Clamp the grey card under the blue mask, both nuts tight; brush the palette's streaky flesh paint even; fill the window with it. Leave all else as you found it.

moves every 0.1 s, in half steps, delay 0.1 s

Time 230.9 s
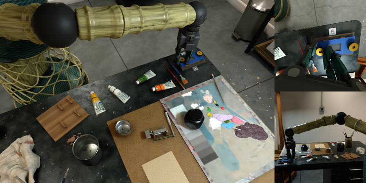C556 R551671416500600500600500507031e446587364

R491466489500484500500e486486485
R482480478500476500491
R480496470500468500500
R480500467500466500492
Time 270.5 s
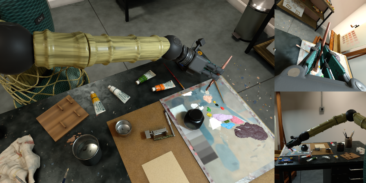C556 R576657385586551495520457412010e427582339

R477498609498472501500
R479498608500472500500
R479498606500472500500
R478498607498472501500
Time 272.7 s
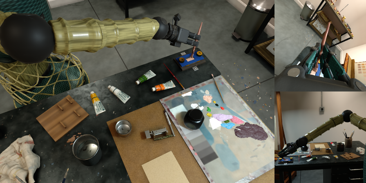C556 R565662434580552529555455430010e434583347

R487502494
R485500495
R487500494
R486500492
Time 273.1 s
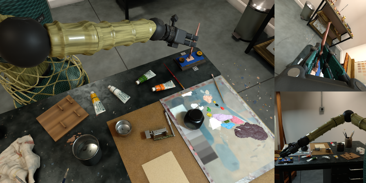C556 R561662433580552529555455429010e432583344

R487500494
R487500494
R493496497
R502490499
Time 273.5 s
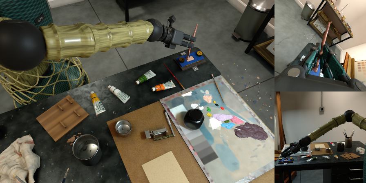C556 R559662431580552529555455429010e430583342

R519488496e505478516
R532490490
R540494490
R539500488
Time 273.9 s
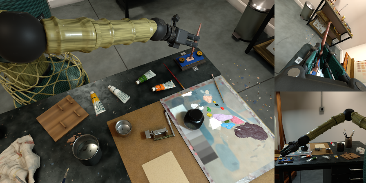C556 R565660430580552529555455430010e432580346

R524498493
R506498499
hold
hold
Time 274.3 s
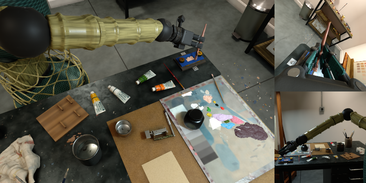C556 R568660429580552529555455429010e433579348

hold
hold
R504490484500504500500
R509480464500508500500
R515484435502516499500
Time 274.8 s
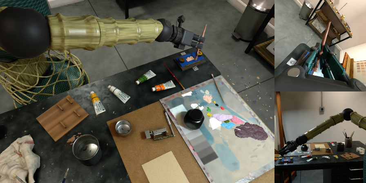C556 R569659426581552527553455428010e432578347

R520492413502524499500
R525498401502528499500e487506482
R524496397500528500500e489502486
R524496399500528500500e491506485
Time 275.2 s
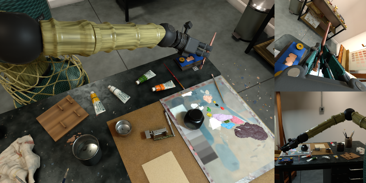C556 R573657407585551514540456419010e429579343

R524496397503530501500
R524498399502530499500
R522498405500526500500
R517510424500520500500
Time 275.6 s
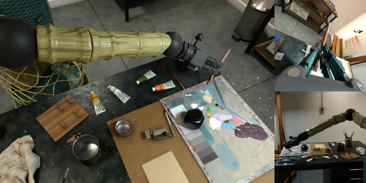C556 R578656387586551498524457413010e428581341

R511522449500516500500
R506532475
R501532495
R499524503
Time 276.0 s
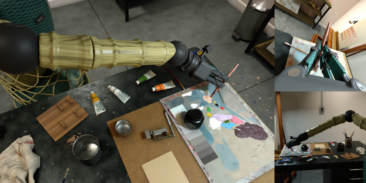C556 R581662375585551488513457411010e429586340

R497514502
R488504503
R479500503
R485500502
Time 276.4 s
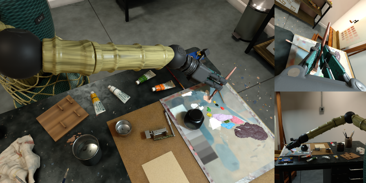C556 R579664375585551488513457411010e428587338

R496500500
hold
hold
R499478503502500499500
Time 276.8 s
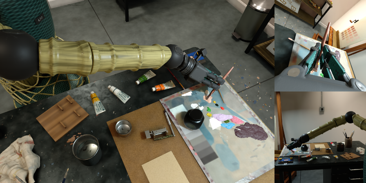C556 R578664375585551488514457411010e428587338

R497458514502498499500
R488460547500488500500
R482478583498480501500
R479492601498474501500
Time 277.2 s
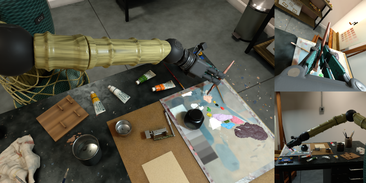C556 R576657382586551493519457412010e427581339

R476498608498472501500
R476498608497472499500
R476498608498472501500
R476498608500472500500
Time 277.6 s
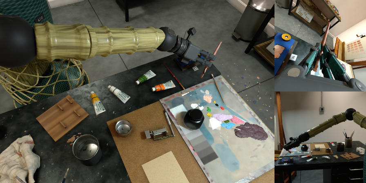C556 R571657405585551509536456418010e429578342

R475498606500474500500
R476500601498474501500
R481500588498476501500
R487512557500486500500
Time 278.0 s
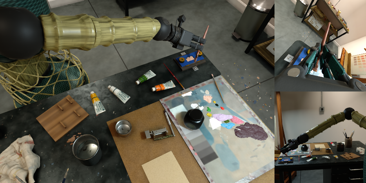C556 R566657428582552525551455427010e432576348

R495524526500494500500
R501524509
R501514506500498500500
R500510504
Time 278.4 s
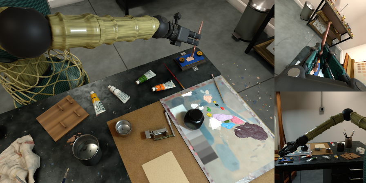C556 R565661434580552529555455430010e434580348

R503508501
R502506499
hold
hold
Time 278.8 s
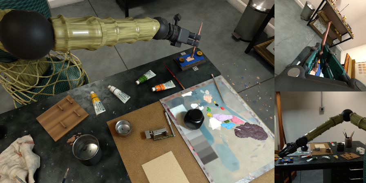C556 R565662434580552530555455430010e435582348

hold
R499502498
R496502498
R493500497
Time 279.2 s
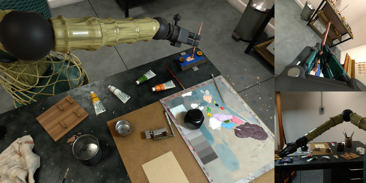C556 R565662434580552530555455430010e434582348

R493496497
R496492498
R499494487
R500500477
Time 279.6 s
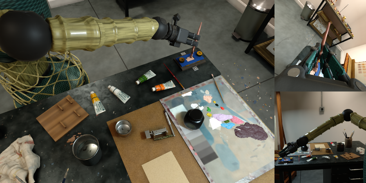C556 R564661433580552529555455430010e433580347

R500506481
R500508496
hold
R498502501
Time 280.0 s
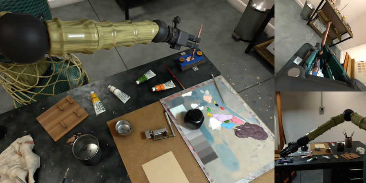C556 R564662430580552529555455430010e432581346

R496500498
R493500497
R493496497
R496492500
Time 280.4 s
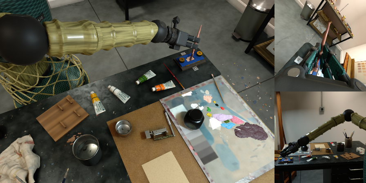C556 R563662430580552530555455430010e432581345

R493492511e500492504
R488498519e502498503
R492506514e503506501
R498508504e502508499
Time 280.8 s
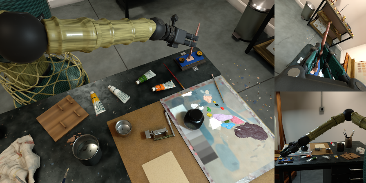C556 R561662432580552529555455430010e432581345

R498506501e501508497
Re498502497
R495502499
R493502497
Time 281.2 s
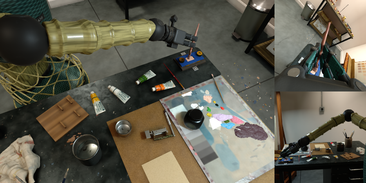C556 R561662432580552530555455430010e432582344

R495502499
R497502499
R495502499
R491500496
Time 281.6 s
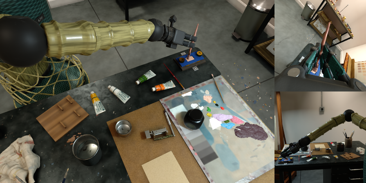C556 R560662432580552530555455430010e431582343

R493494497
R502490499
R519488496
R533490489
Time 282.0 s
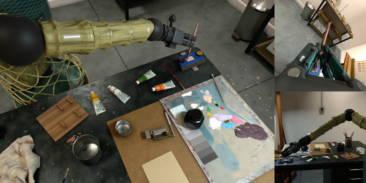C556 R560661431580552530555455430010e430581343

R538496486
R537498487
R522498494
hold
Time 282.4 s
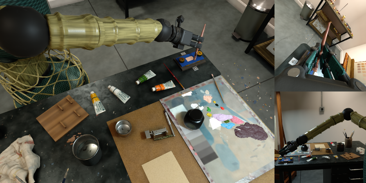C556 R568660429580552530556455430010e433579348

R502498499
hold
hold
Re498514489
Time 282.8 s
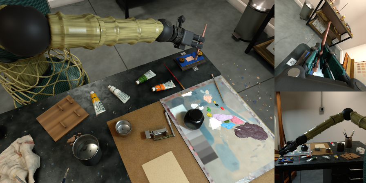C556 R568660429580552530555455430010e433579349

Re498534478
Re497544472
Re498546473
R498500501e496546474
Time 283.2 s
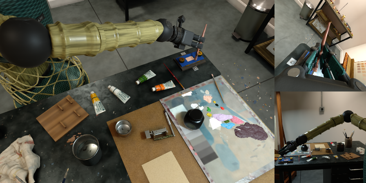C556 R568660429580553529555455430010e433586344

Re495552473
Re496556474
Re497558476
Re496558477
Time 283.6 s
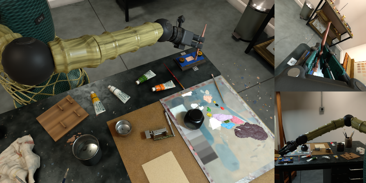C556 R568660429580553529555455430010e432598338

Re499562482
R500486500e497538488
R499462498e495492496
R493462497499492505500e493450504
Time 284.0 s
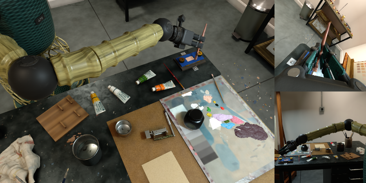C556 R568656428580552530555455430010e431604336

R489484493494484513500
R486498488491480517500
R483502487491478520500
R482504485491476520500
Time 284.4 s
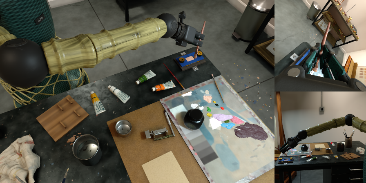C556 R565655426569562536569458441010e430591337

R481510484489474521500
R480512482487474522500
R479510485486472520500
R479510485484472519500
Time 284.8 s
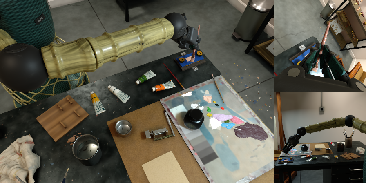C556 R561657422551575542585466459010e430597336

R481510484483472517500
R481510484483472517500
R480510482481472516500
R479510480480474517500
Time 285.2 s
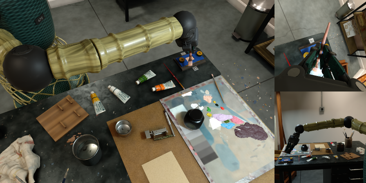C556 R556659418532586540595473483010e432598338

R480508482479474515500
R481508484478474513500e519496524
R480510482478474513500
R480512479477472512500
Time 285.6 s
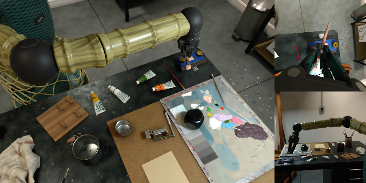C556 R552661414515594531598483505010e436597343

R481510481476472510500
R481508481476474507500
R481510481475474505500
R481508481475474505500
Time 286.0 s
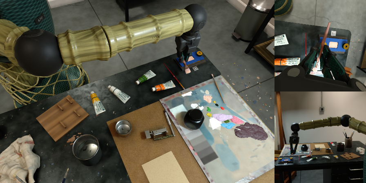C556 R548663410505598518596490525010e438594346

R483512483477474504500
R485520486479478503500e504492511
R489536490485486502500e506508506
R495550496494494501500e508520502
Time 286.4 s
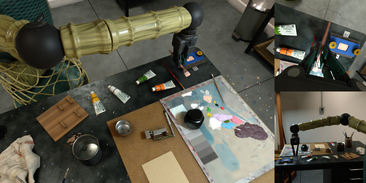C556 R544667406500600502590499543010e439591350

R499548498498498501500e507524500
R499540498
R500528500
R500518500
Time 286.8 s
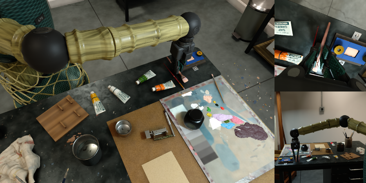C556 R544677406500600500590500544010e440596350

R498510501
hold
hold
hold
R501500502500500500510
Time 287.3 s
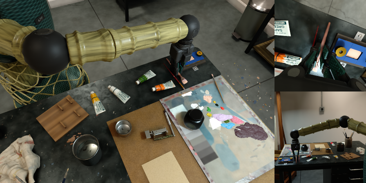C556 R544679406500600500590500544010e440596350

R501500502500500500508
hold
hold
R500488500
